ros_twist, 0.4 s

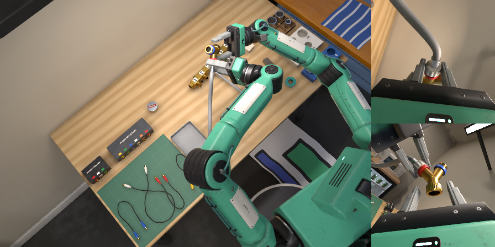R 686 -5 1338, -3 94 34, 48 -28 83, 60. L 639 49 1350, 85 48 -21, 12 20 97, 33. Camera 150 370 2332, 35 -12 -93, -57 -82 -11

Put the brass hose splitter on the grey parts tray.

right_twist: {linear: {x: -0.014, y: -0.149, z: -0.016}, angular: {x: 0.00, y: 0.00, z: 0.00}}
right_gripper: {position: 0.060}
left_twist: {linear: {x: -0.001, y: 0.001, z: -0.003}, angular: {x: -0.01, y: 0.02, z: 0.02}}
left_gripper: {position: 0.023}
